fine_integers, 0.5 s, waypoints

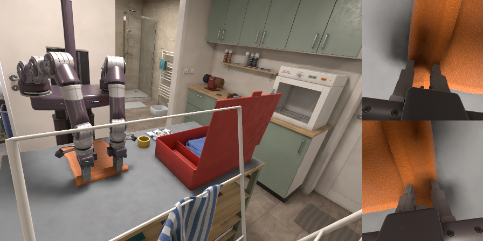R 494 -69 868, 0 0 -100, 100 0 0, 29. L 494 73 869, -1 0 -100, -100 -1 1, 29. Base. Camera 1230 -202 1462, -70 61 -38, 61 78 13
49424,-6886,86804,22244,22157,24,2869,49356,7310,86867,22220,-22098,-138,2928,0,0,0

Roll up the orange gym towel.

49594,-6854,85525,22242,22142,49,2453,49474,7344,85559,22231,-22104,-103,2624,10,1,0
